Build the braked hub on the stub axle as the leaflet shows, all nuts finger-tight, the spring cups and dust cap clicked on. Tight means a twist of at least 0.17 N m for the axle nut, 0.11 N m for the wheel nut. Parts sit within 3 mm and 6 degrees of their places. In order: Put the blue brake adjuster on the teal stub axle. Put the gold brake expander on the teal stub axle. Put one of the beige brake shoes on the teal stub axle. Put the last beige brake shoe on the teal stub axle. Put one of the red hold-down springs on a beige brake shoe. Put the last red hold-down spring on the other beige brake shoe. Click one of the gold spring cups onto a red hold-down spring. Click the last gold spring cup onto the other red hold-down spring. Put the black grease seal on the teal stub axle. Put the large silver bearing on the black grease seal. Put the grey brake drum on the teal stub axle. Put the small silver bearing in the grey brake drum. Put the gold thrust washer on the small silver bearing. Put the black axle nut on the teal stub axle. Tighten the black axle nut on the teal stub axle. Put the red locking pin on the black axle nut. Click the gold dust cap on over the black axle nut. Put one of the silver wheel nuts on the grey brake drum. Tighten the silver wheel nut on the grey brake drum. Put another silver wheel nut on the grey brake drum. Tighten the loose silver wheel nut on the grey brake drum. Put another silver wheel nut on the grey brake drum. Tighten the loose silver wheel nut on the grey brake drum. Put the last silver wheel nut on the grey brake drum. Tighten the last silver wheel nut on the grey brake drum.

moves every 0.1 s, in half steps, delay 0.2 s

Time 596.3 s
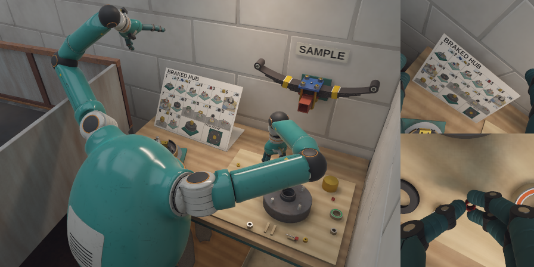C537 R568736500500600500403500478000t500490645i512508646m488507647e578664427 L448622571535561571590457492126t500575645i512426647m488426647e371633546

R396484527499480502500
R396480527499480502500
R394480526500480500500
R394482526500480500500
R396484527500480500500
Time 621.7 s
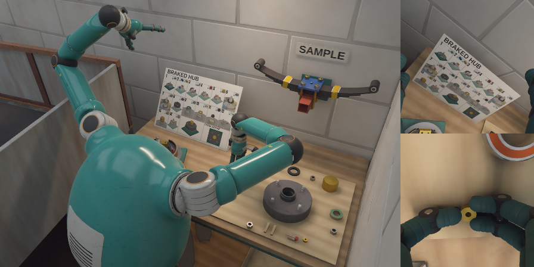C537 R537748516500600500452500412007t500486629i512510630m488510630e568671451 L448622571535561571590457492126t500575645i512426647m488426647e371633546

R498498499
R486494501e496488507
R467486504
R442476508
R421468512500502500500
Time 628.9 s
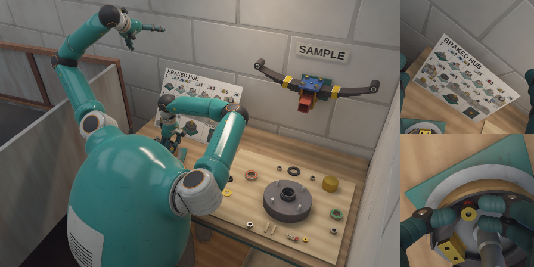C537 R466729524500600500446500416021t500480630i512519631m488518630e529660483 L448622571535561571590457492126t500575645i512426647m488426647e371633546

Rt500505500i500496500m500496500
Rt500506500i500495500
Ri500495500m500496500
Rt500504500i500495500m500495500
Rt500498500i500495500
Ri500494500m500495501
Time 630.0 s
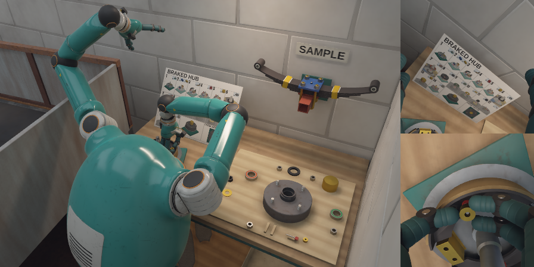C537 R466729524500600500446500416010t500483630i512509632m488512631e529660483 L448622571535561571590457492126t500575645i512426647m488426647e371633546

Rt500504498
R502496501m500497499
Rt500502499i500497499
Rt500502499
Rm500496498
Rt500503500
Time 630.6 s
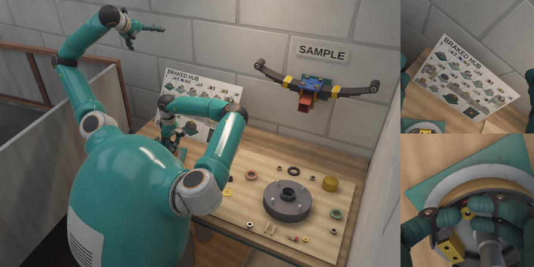C537 R466729524500600500446500416006t500486628i512508630m488510631e529660483 L448622571535561571590457492126t500575645i512426647m488426647e371633546

R502498501t500503499
hold
R500498500m500496498
Ri500496498
hold
Rt500503499
Ri500497498
Rt500500499i500500499m500499498
Rt500495501i500507500m500505499
Rt500492502i500511500m500509499
Rt500493501i500512500m500510500
hold
R501498498i500503500m500503500
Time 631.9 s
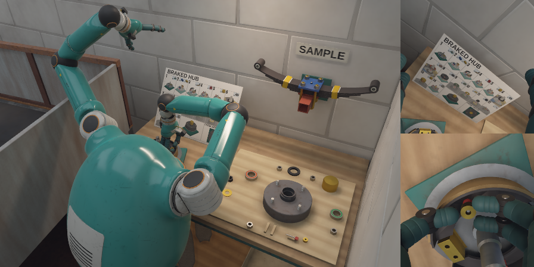C537 R466728524500600500446500416017t500481630i512515631m488515630e529660483 L448622571535561571590457492126t500575645i512426647m488426647e371633546

R504486498
R510474494
R538480478500498500500
R569492462
R588500452500496500500
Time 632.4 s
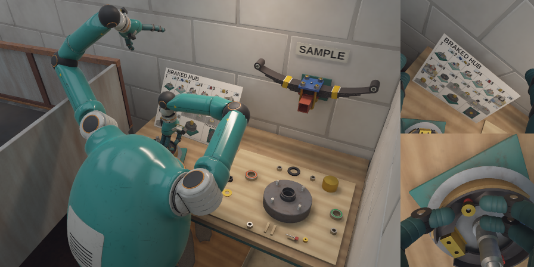C537 R468725523500600500446500416024t500479629i512520631m488520631e530658483 L448622571535561571590457492126t500575645i512426647m488426647e371633546

R594500451500494500500
R593500448
R593500448498496499500e575492431
R593500448498494499500
R593500448
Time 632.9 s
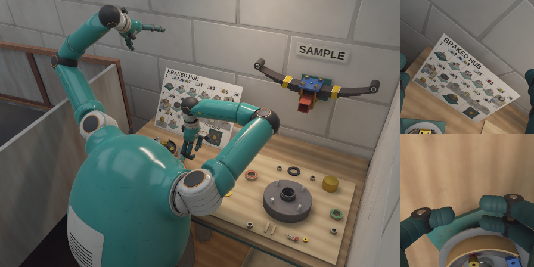C537 R492724509500600501449501414024t500479629i512520631m488520631e552657469 L448622571535561571590457492126t500575645i512426647m488426647e371633546

R595502449498496499500
R592500450498494499500
R591498447
R592498445498496499500
R588500440498494499500e534492399
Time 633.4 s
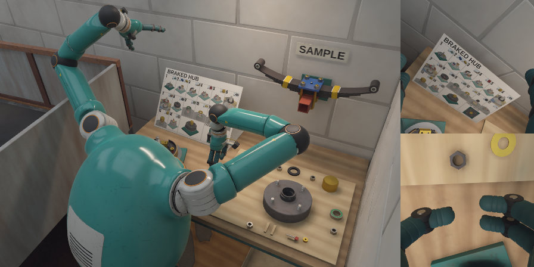C537 R518724495500600501453500412024t500479629i512520631m488520631e570656446 L448622571535561571590457492126t500575645i512426647m488426647e371633546

R584500436e525488394
R576500429500496500500
R572498424500494500500
R569502418
R566500416498496499500
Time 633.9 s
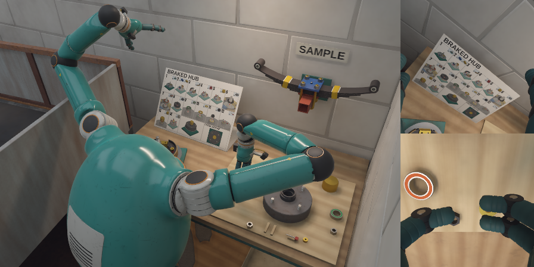C537 R540724478500600501457501410024t500479629i512520631m488520631e578655416 L448622571535561571590457492126t500575645i512426647m488426647e371633546

R562500414498494499500
R560500413
R560500413500496500500
R559500414500494500500
R561498415
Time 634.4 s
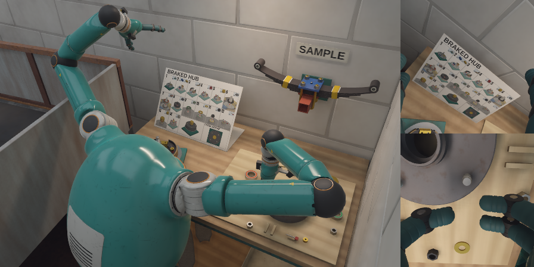C537 R558724454500600500461500408024t500479629i512520631m488520631e574652385 L448622571535561571590457492126t500575645i512426647m488426647e371633546

R562498414499496502500
R562502414499494502500
R560510417
R551532428498496499500e467496462
R540552444
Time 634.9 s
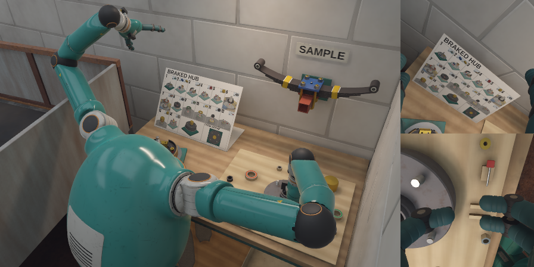C537 R575724431499600501466500406024t500479629i512520631m488520631e560647361 L448622571535561571590457492126t500575645i512426647m488426647e371633546

R524554470
R510544487
R502524497
R500508500
hold
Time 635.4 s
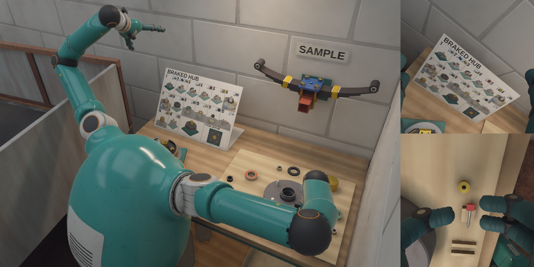C537 R582736420499600500467500406024t500479629i512520631m488520631e556647357 L448622571535561571590457492126t500575645i512426647m488426647e371633546

hold
R506510501
R511520502
R513524501
R513526501
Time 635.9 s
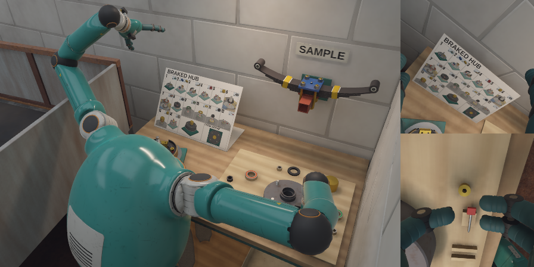C537 R583738421500600500467500406024t500479629i512520631m488520631e557647357 L448622571535561571590457492126t500575645i512426647m488426647e371633546

R509528501
R504528500
R500528500
R500524500
R500514500
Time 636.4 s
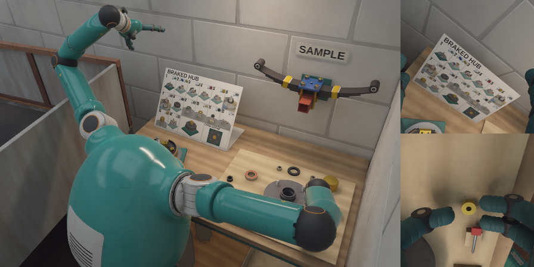C537 R585745421499600500467500406024t500479629i512520631m488520631e560649360 L448622571535561571590457492126t500575645i512426647m488426647e371633546

R500504500
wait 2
R500502500500498500500t500506500i500495500m500495500
hold
Ri500495500
R500500500t500503500i500495500m500495500
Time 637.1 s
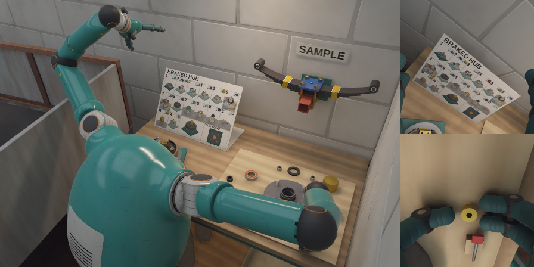C537 R585748421500600500467500405022t500480629i512519630m488519630e561650361 L448622571535561571590457492126t500575645i512426647m488426647e371633546

Ri500495500m500495500
Rt500502500i500495500
Rt500503500i500495500m500495500
Rt500499500i500495500m500495500
R500500500t500499500i500499500m500501500
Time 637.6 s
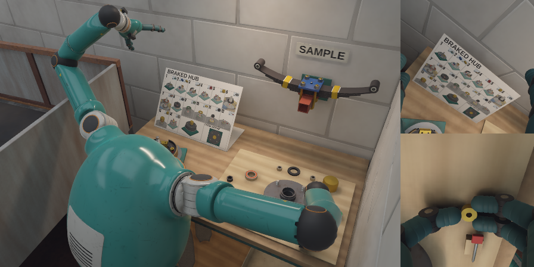C537 R585748421500600500468500405009t500486629i512511630m488512630e561650361 L448622571535561571590457492126t500575645i512426647m488426647e371633546

R500500500t500502499i500499499m500500499
Rt500504498m500500499
Rm500498499
Rt500502499
Ri500498499
